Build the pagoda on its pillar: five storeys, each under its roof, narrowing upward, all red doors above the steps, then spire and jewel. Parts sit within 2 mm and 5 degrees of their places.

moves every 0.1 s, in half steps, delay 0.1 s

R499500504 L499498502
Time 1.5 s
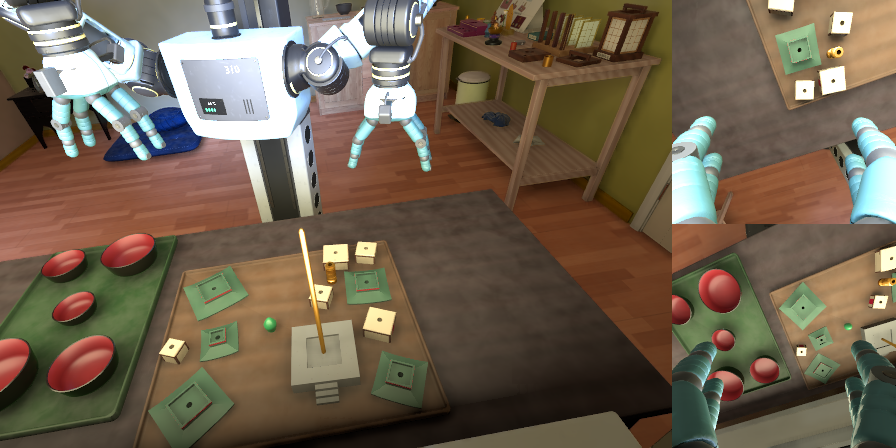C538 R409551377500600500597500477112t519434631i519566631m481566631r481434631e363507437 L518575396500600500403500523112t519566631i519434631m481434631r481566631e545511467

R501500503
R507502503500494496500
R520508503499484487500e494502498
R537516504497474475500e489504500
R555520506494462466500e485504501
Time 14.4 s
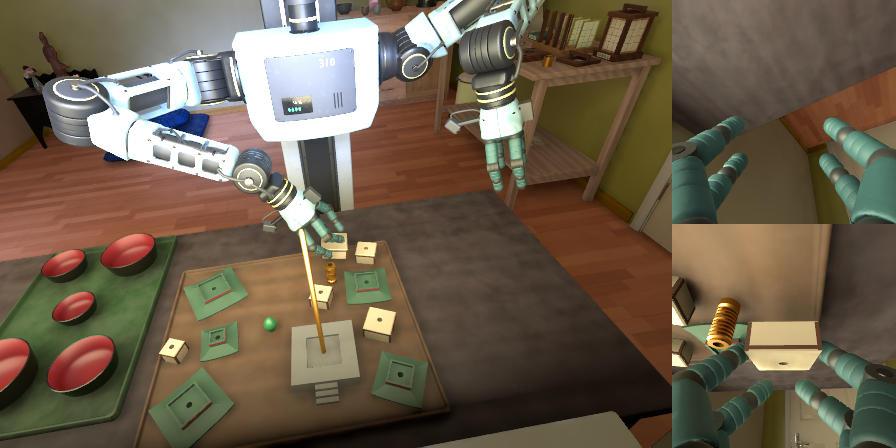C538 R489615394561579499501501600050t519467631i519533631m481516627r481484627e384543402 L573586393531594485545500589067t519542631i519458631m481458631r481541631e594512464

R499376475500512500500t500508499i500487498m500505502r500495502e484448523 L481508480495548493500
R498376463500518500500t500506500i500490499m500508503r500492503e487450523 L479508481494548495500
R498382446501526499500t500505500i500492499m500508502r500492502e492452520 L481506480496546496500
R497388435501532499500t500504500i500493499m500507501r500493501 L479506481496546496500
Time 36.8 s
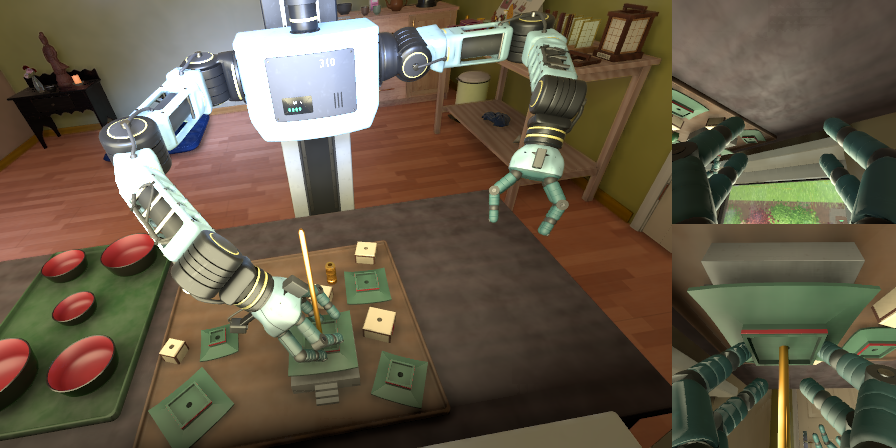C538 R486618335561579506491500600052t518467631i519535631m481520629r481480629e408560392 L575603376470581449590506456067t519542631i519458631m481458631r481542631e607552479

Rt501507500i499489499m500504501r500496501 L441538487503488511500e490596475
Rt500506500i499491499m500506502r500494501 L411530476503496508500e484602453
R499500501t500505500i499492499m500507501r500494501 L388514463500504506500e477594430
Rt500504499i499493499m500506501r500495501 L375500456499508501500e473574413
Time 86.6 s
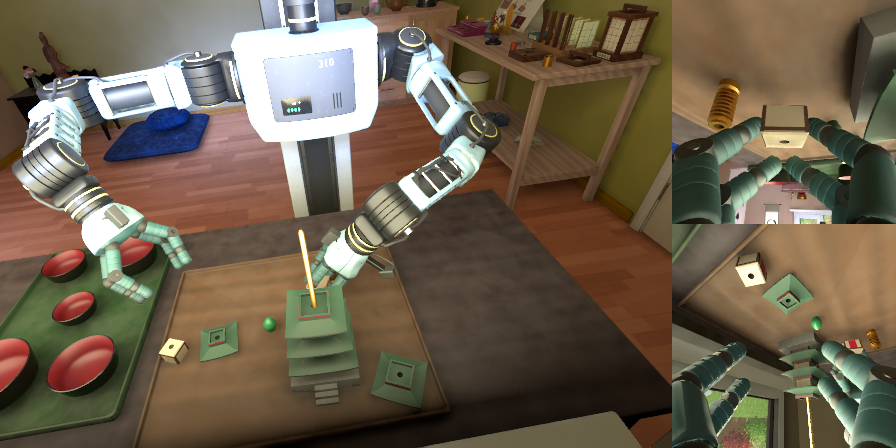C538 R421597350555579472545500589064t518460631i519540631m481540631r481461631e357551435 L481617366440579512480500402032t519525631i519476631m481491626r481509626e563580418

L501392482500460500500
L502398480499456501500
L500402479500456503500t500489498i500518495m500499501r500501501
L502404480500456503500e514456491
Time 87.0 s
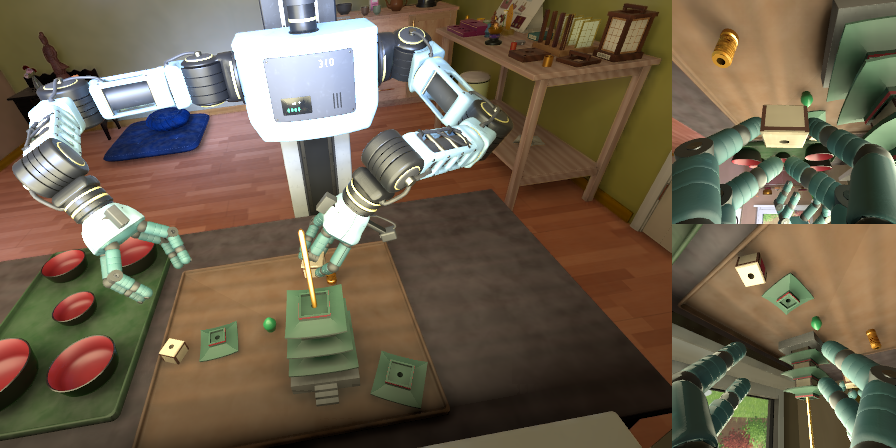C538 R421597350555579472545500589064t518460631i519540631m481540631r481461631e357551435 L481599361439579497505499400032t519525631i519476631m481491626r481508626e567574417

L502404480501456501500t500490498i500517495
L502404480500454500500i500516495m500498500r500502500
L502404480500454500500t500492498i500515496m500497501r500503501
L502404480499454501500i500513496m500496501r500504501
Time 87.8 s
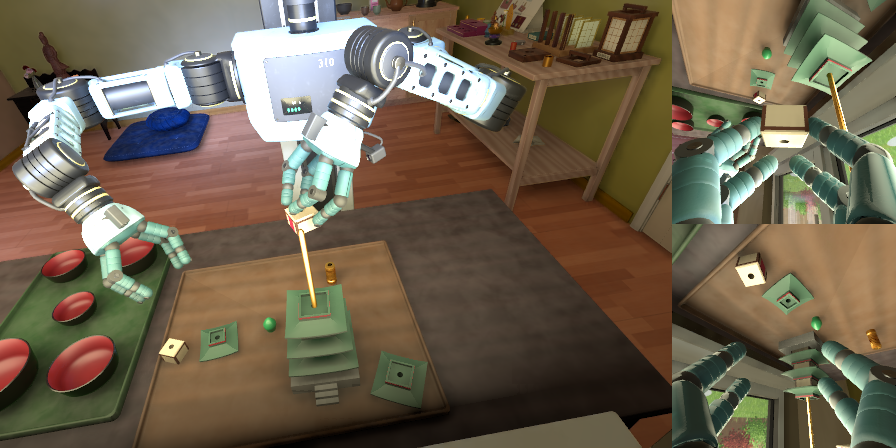C538 R421597350555579472545500589064t518460631i519540631m481540631r481461631e357551435 L482566353449579465556500417033t518525631i519476631m481487628r481513628e566556413

L503420476500454500500i500518494r500496499
L504434471499454501500i500517495r500498499
L504452466499456501500
L504468463499456501500
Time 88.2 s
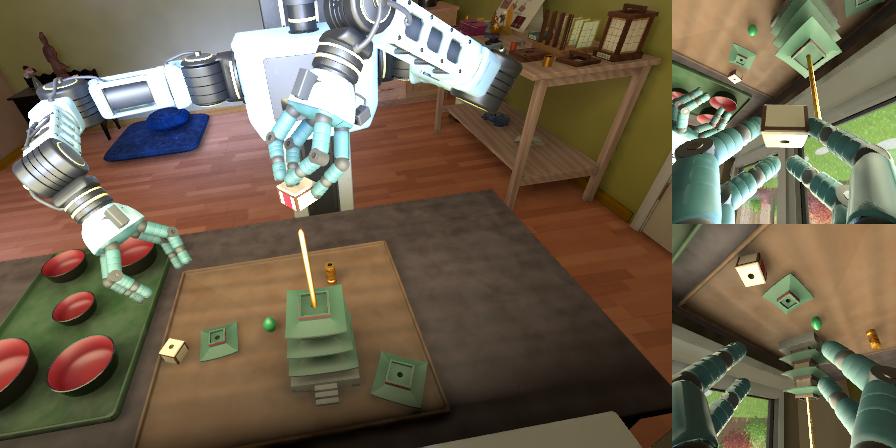C538 R421597350555579472545500589064t518460631i519540631m481540631r481461631e357551435 L482554348460579453576500435032t518525631i519476631m481489627r481510627e560547411

L504486457500454500500
L504498455500456500500
L502506456499458501500
L505506462497464500500
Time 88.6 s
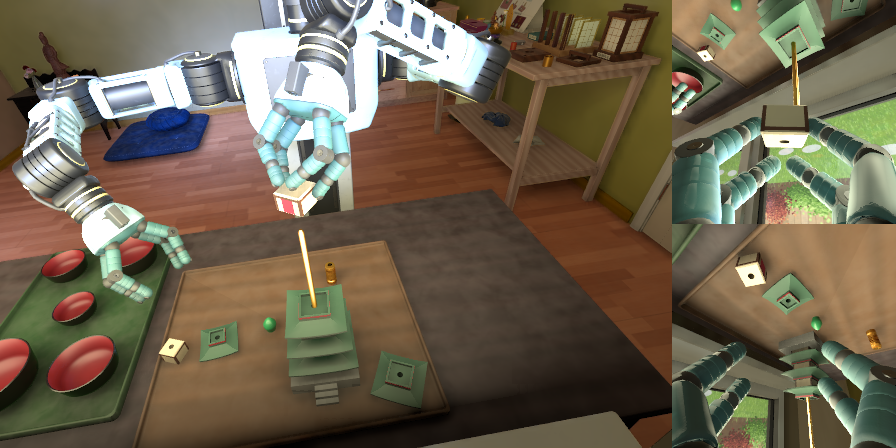C538 R420597350555579472545500589064t518460631i519540631m481540631r481461631e357551435 L483552339474579445590501457032t518525631i519476631m481490627r481510627e554543409

L504506471497472500500
L505502483499480499500
hold
L503500500
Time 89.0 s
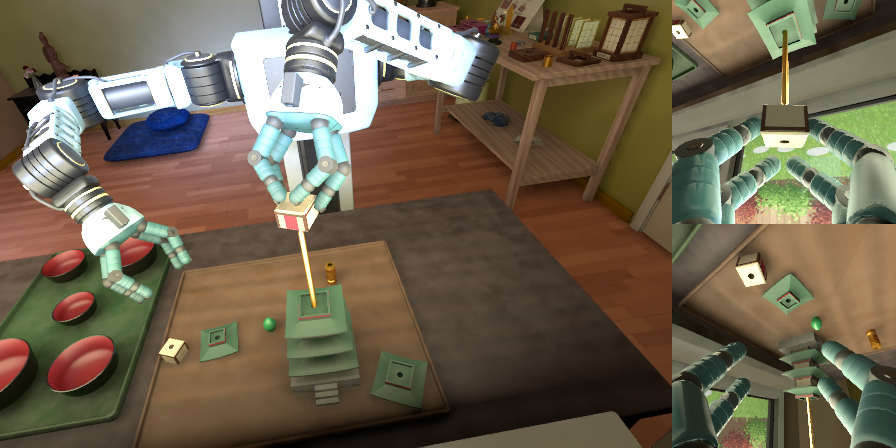C538 R421597350555579472545500589064t518460631i519540631m481540631r481461631e357551435 L484553335482579441596500470032t518525631i519476631m481490627r481510627e550542409

hold
L501500501499500501500
hold
hold
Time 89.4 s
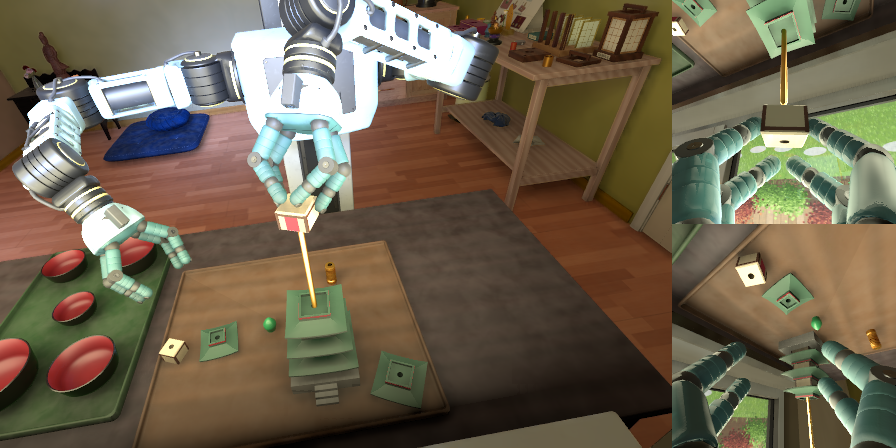C538 R421597350555579472545500589064t518460631i519540631m481540631r481461631e357551435 L484554335482578441596500471032t518525631i519476631m481490627r481510627e550542409

L502506504499500501500
L502514507496500502500e514504502
L502520507e514508502
L502524504
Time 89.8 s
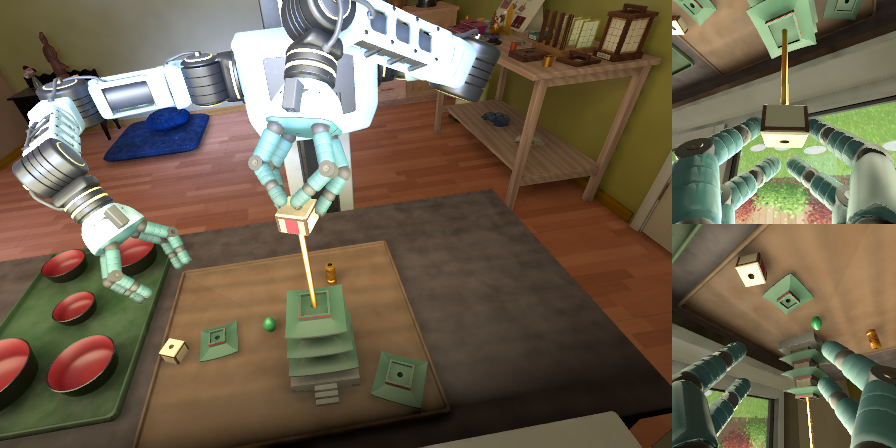C538 R421597350555579472545500589064t518460631i519540631m481540631r481461631e357551435 L484556335482577439596500471032t519525631i519476631m481490627r481510627e552543409

L503530503
L501538501
L502552504
L502564504500496500500
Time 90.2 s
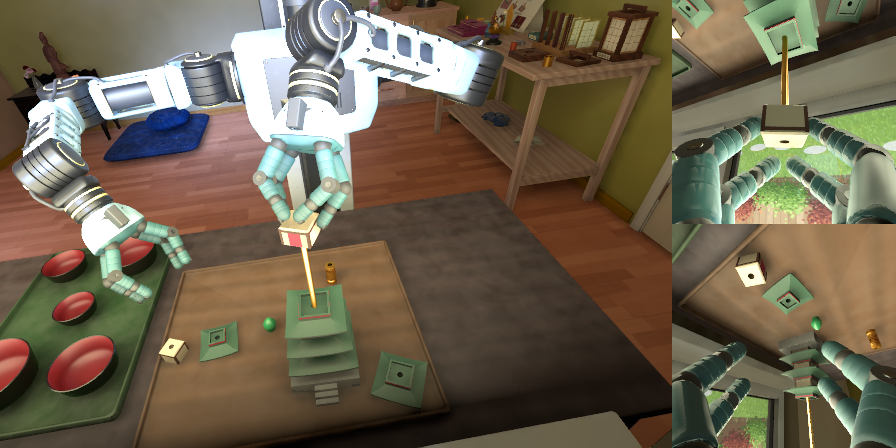C538 R420597350555579472545500589064t518460631i519540631m481540631r481461631e357551435 L484562335482577439596500471032t518525631i519476631m481490627r481510627e553546409

L502572504500488500500
L500570503500476500500
L499566504500468500500
L497562503500464500500
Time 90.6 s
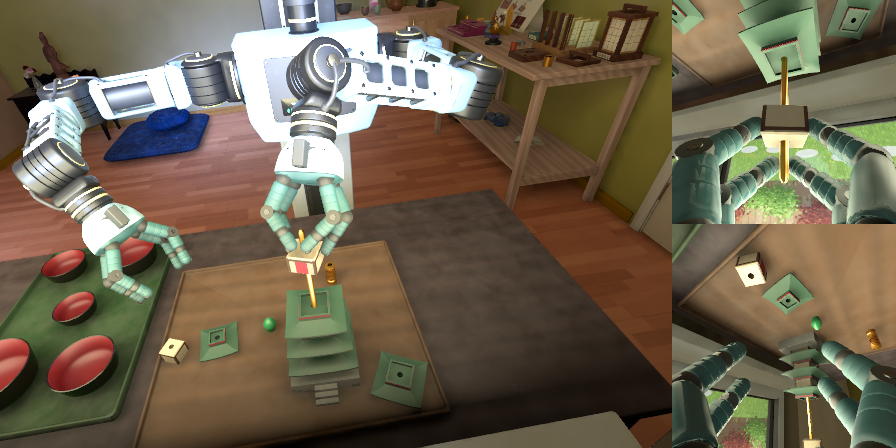C538 R421597350555579472545500589064t518460631i519540631m481540631r481461631e357551435 L484574335489577438598500482032t518525631i519476631m481490627r481510627e553552409

L497558503500464500500
L500556503500466500500
L500554503500470500500
L500550503500476500500
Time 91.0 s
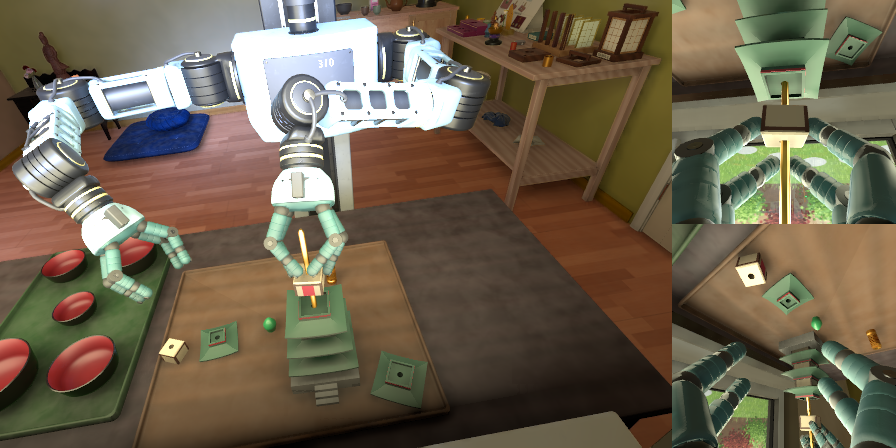C538 R420597350555579472545500589064t518460631i519540631m481540631r481461631e357551435 L483585335502577437600500503032t518525631i519476631m481490627r481510627e548556408

L500542503500484500500
L501532501
L503524503
L503518503
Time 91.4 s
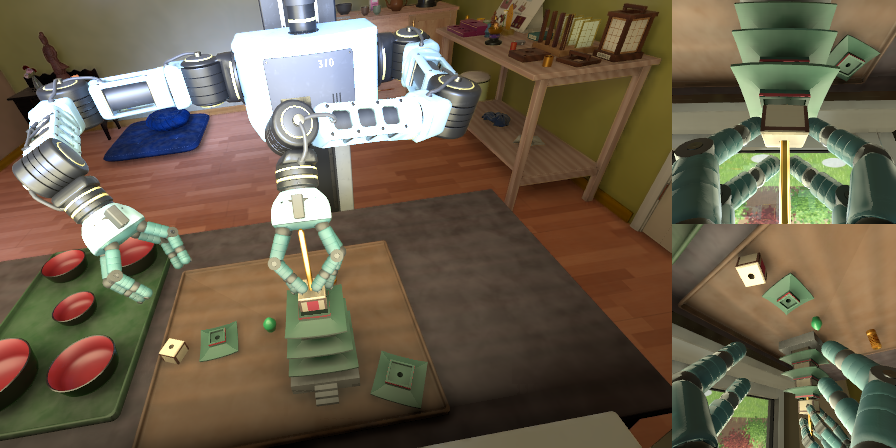C538 R421597350555579472545500589064t518460631i519540631m481540631r481461631e357551435 L483591335506577437600500510032t518525631i519476631m481490627r481510627e546558408

L502510504
L500504503
hold
hold
Lt500493498i500513496
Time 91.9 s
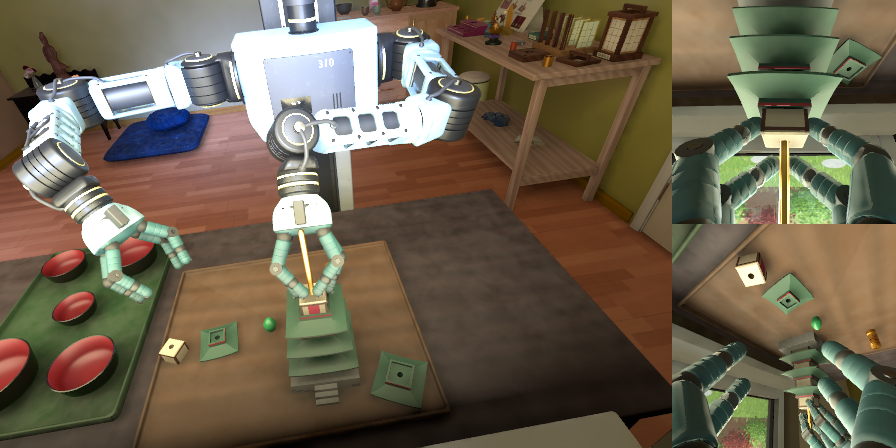C538 R421597350555579472545500589064t518460631i519540631m481540631r481461631e357551435 L483593335506577437600500510033t518525631i519476631m481490627r481510627e546559408

L501496501t500498500i500504499
Lt500501500i500499500m500499500r500501500
L502496504t500503500i500497500m500497500r500503500
L502486510t500505500i500495500m500494501r500506501
L501476520t500511500i500489500m500482503r500519503
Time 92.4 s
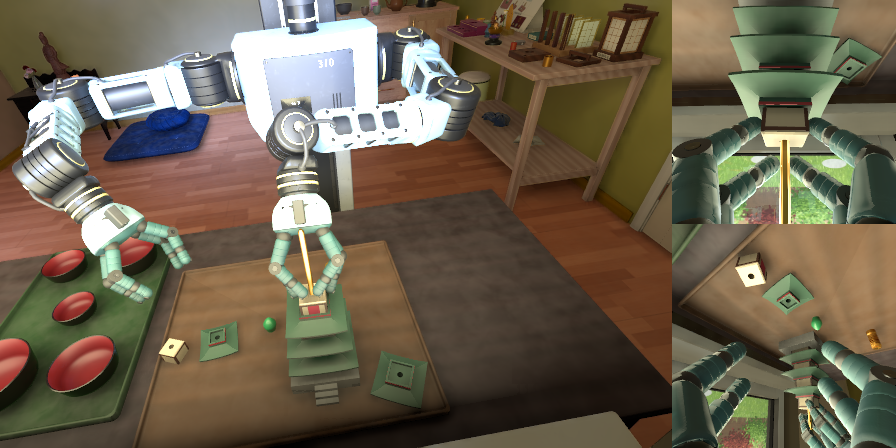C538 R421597350555579472545500589064t518460631i519540631m481540631r481461631e357552435 L483592335506577437600500510039t518528631i519473631m481487627r481512627e546559408

L498468541t500507500i500492500m500481503r500519503e513486501
L500472565t500503500m500484503r500517503e524490503
L515486581m500490502e544500508
L536506585500504500500r500505501e563512514
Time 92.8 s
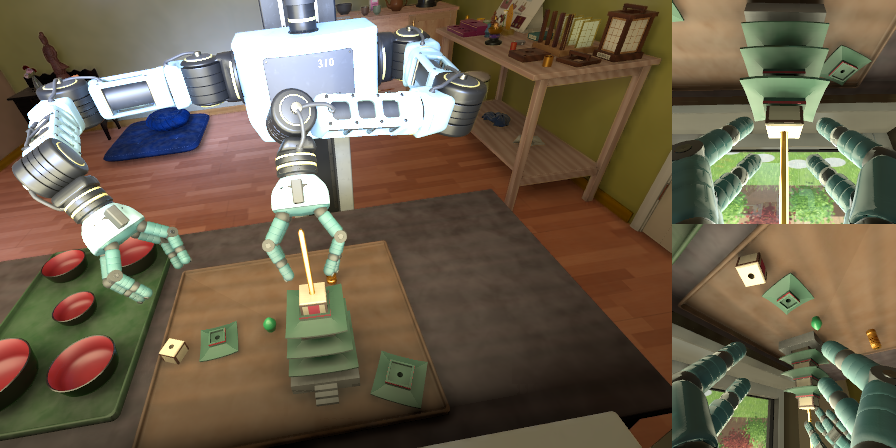C538 R420597350555579472545500589064t518460631i519540631m481540631r481461631e357551435 L483588345506577437600500509053t518535631i519466631m481469631r481531631e550557409

L566530561500506500500r500503500e582522523
L588548531501508501500r500502500e592528533
L599560498503512500500m500499500e595528541
L597566477503516500500
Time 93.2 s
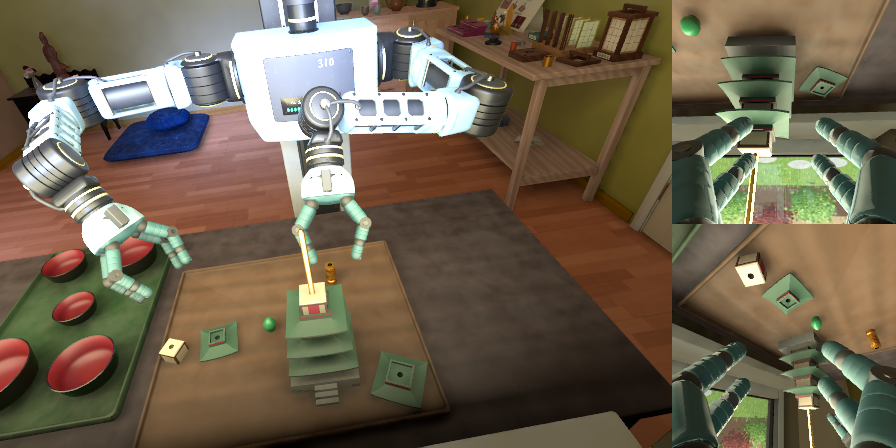C538 R421597350555579472545500589064t518460631i519540631m481540631r481461631e357551435 L496594351503577436600501505053t518535631i519466631m481467631r481534631e566562414

L586568456503522500500
L574570443501526499500
L562570429501530499500
L552566420500534500500
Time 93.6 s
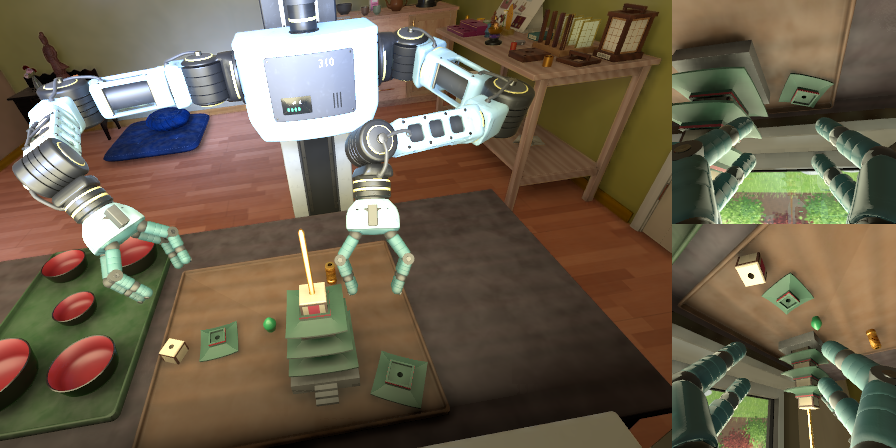C538 R421597350555579472545500589064t518460631i519540631m481540631r481461631e357551435 L509607342494578438599500490053t518535631i519466631m481466631r481534631e576566420

L540558420500532500500
L531548428500530500500
L520536445500524500500
L514526461500518500500
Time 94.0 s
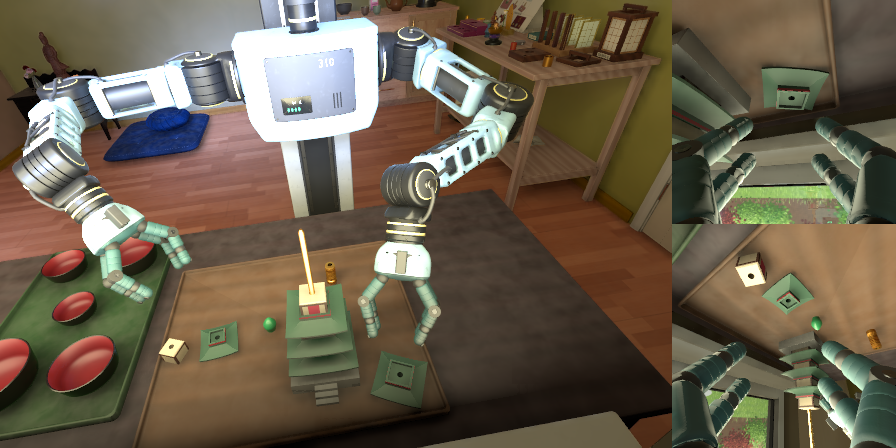C538 R421597350555579472545500589064t518460631i519540631m481540631r481461631e357551435 L515616329483579441596500472053t518535631i519466631m481466631r481534631e574568420

L507512477
L502504491
hold
hold
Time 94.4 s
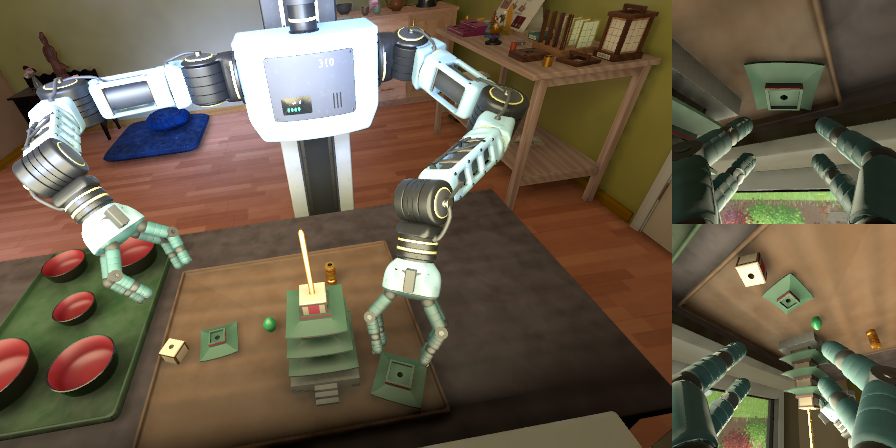C538 R421597350555579472545500589064t518460631i519540631m481540631r481461631e357551435 L515618326480579442595500468053t518535631i519466631m481466631r481534631e573569419

L497512489
L493524478
L490540472
L492548476
L495546487
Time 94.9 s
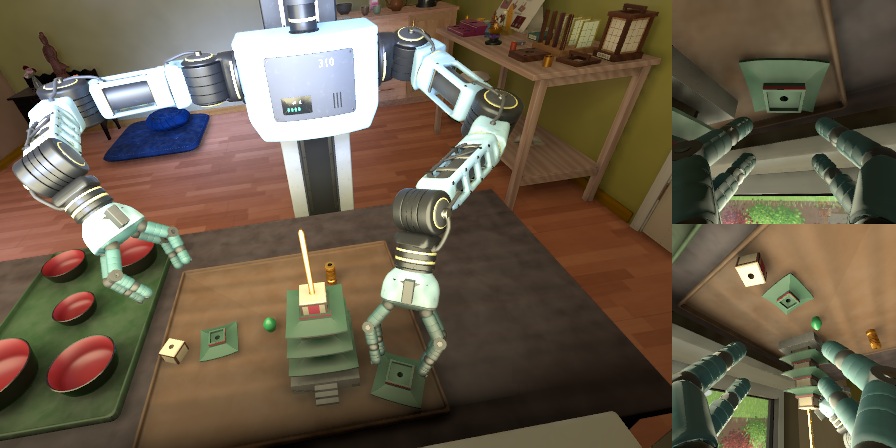C538 R421597350555579472545500589064t518460631i519540631m481540631r481461631e357551435 L514623322480579442595500468053t518535631i519466631m481466631r481534631e568571417

L498536496
L500522500
hold
hold
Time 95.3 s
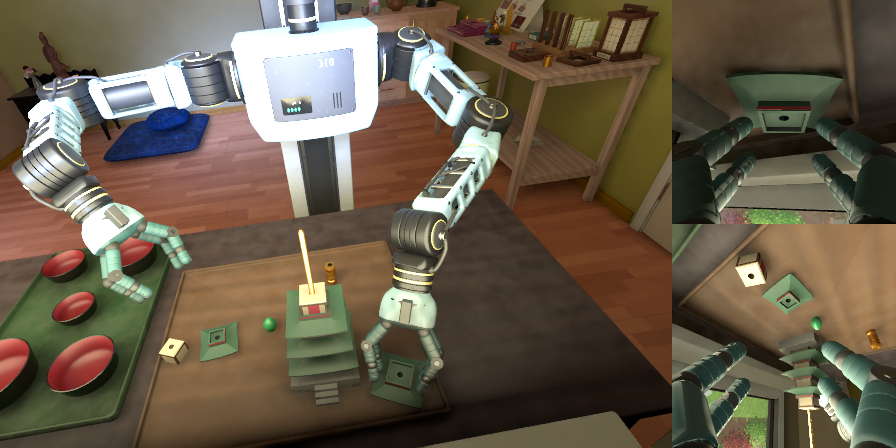C538 R421597350555579472545500589064t518460631i519540631m481540631r481461631e357551435 L513629321480579442595500468053t518535631i519466631m481466631r481534631e566573417

hold
hold
L503500503t500488500i500512500m500512500r500488500
hold
Lt500497500i500502500m500502500r500498500
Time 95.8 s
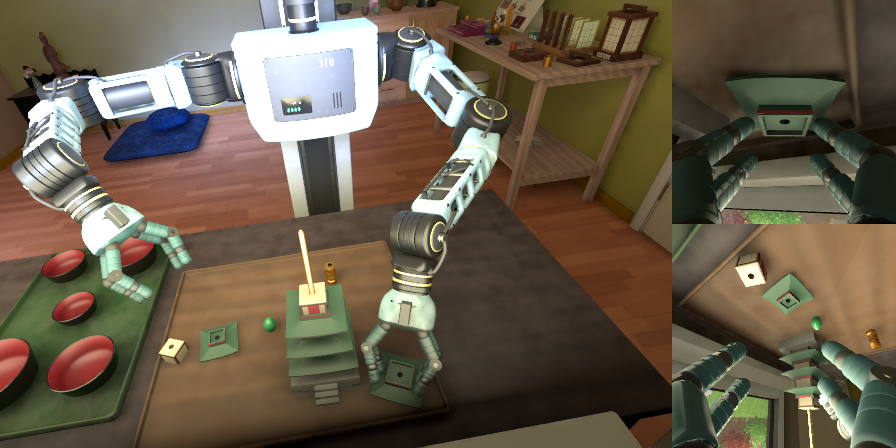C538 R421597350555579472545500589064t518460631i519540631m481540631r481461631e357551435 L513629321480579442595500468038t518526631i519473632m481473632r481527631e566573417

L503500503t500496498i500507498m500507498r500493498
Lt500492497i500514496m500512496r500488496
L503496503t500487497i500520495m500519495r500482495
L500482503i500518495m500514496
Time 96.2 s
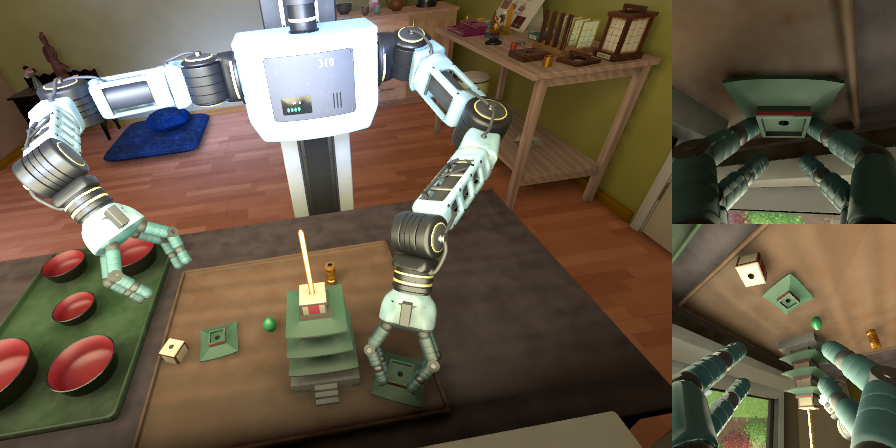C538 R421597350555579472545500589064t518460631i519540631m481540631r481461631e357551435 L514629321480579442595500468034t518525630i519475631m481484629r481516628e566573417

L500464503i500518495
L500438503
L500416503500502500500i500517495m500501500r500500501e514458494
L500394503500504500500t500490498i500516496m500498501r500502501
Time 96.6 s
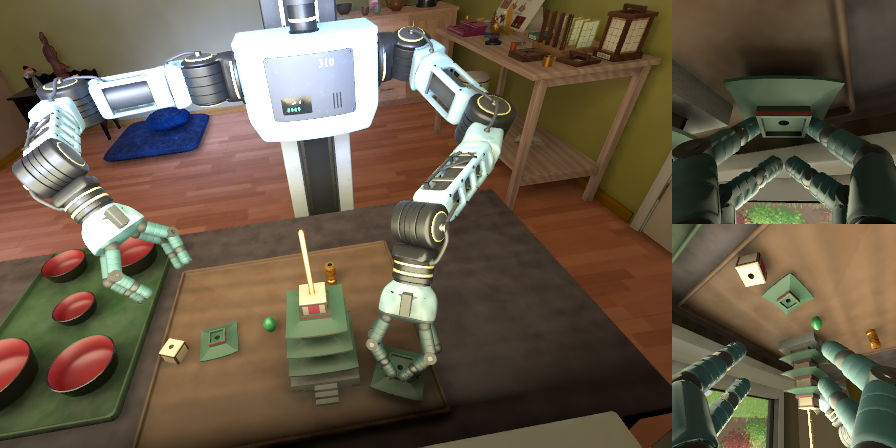C538 R421597350555579472545500589064t518460631i519540631m481540631r481461631e357551435 L514621321480579441595500468034t518525631i519475631m481492626r481509626e568570417

L500380503500506500500t500491498i500515496m500497501r500503501
L496374504500512500500t500492498i500513496m500496501r500504501
L493372505500518500500t500493498i500512497m500496501
L490372508500524500500r500503501
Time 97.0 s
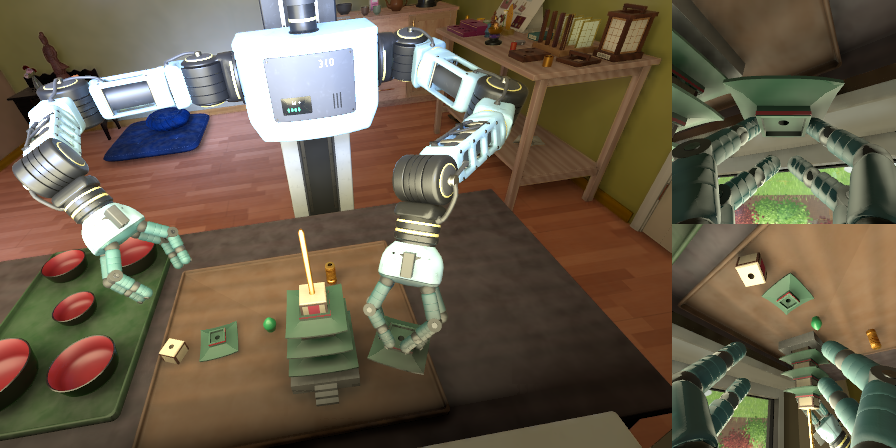C538 R421597350555579472545500589064t518460631i519540631m481540631r481461631e357551435 L513600321477579443593500462034t518525631i519474631m481488627r481512627e570561416

L486372509500530500500t500492498i500514497m500499501r500501501
L483372509500534500500t500490498i500516496m500502500r500498500
L482372511500538500500t500489497i500517495m500504499r500496499
L482374511500538500500
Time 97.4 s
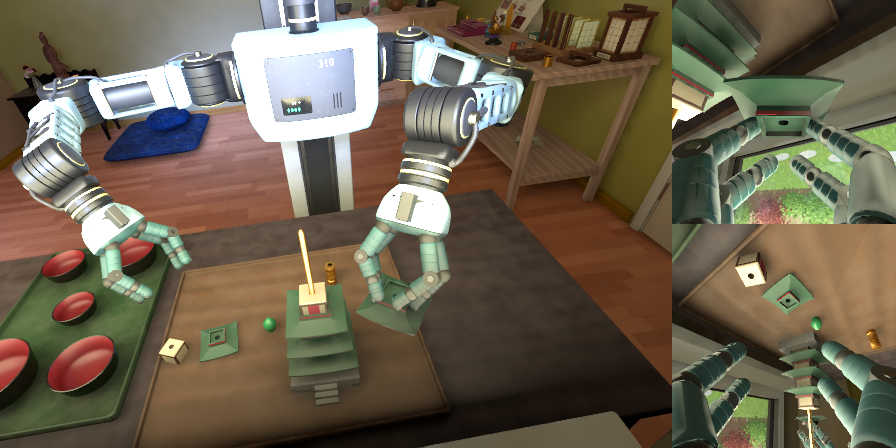C538 R421597350555579472545500589064t518460631i519540631m481540631r481461631e357551435 L510578323467579448584500445034t518525631i519474631m481489628r481512628e568552414

L479376511499540501500t500491498i500516496m500501500r500499500
L468384514499542501500t500492498i500514496m500498500r500502500e453442487
L454398520500544500500t500493498i500513497m500497501r500503501e443442488
L431428529500544500500i500512497m500496501r500504501
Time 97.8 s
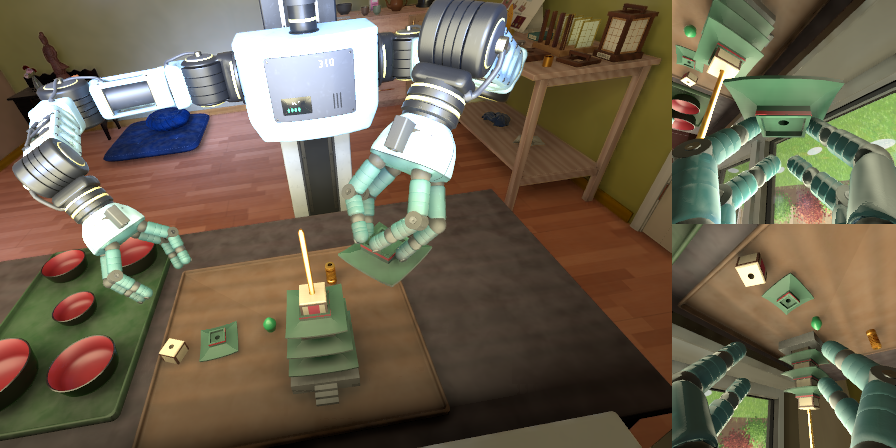C538 R421597350555579472545500589064t518460631i519540631m481540631r481461631e357552435 L504557325454579458567500426034t518525631i519474631m481489628r481512628e561543412

L412456537500544500500
L405486538500540500500t500492498i500513496m500499500r500501500
L411500535500534500500t500491498i500516496m500503499r500497499
L431506529500526500500t500489497i500517495m500505498r500495498
